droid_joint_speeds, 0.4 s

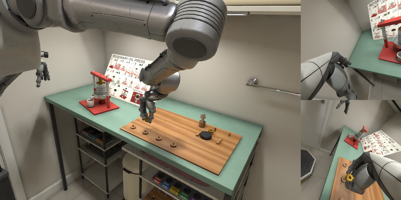R joints 1 88 -42 128 75 -25 -22, 389 -385 956, 0 0 -100, 53 85 0, 18, tips 15 32 134, 26 65 135, 6 67 135, -11 47 60. L joints -6 13 -36 144 -30 -115 55, 370 236 1032, 0 0 -100, -82 -57 0, 104, tips 9 10 133, 25 -112 135, 6 -113 135, -11 -113 131. Torso joints 903. Base. Camera -316 -718 1370, 84 38 -38, 43 -90 3

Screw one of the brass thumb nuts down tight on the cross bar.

[0.48, -0.40, -0.13, 0.23, -0.19, -0.64, 0.11, 0.96, -0.003, 0.000, 0.001, 0.000, 0.000, 0.000, 0.000, 0.000, 0.000, 0.000, 0.000, 0.000, 0.00, 0.00, 0.00, 0.00, 0.00, 0.00, 0.00, 0.00, 0.000, 0.000, 0.000, 0.000, 0.000, 0.000, 0.000, 0.000, 0.000, 0.000, 0.000, 0.000, 0.000, 0.000, 0.000, 0.000]
